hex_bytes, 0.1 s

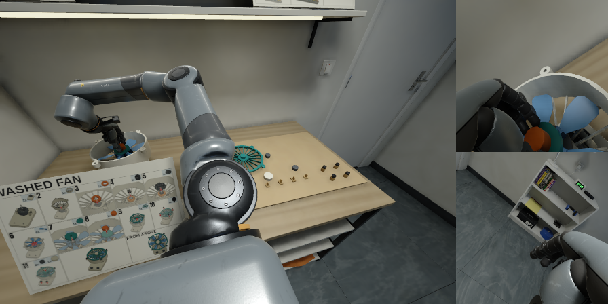R 439 286 -252, 0 100 0, 97 0 25, 96, tips 17 -13 122, 29 106 123, 6 107 125, -18 107 121. L -458 386 514, 2 100 0, 35 -1 -94, 32, tips 17 -21 124, 26 -70 124, 6 -69 124, -13 -41 64. Base. Head 76 40. Camera 553, 0 64 77, 100 0 0

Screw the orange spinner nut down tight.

8008008008008008000008008008008008008008008008008008008007FA8048028097FB5B3AEB7F97D380080181A80080082180080080080C800800800800800
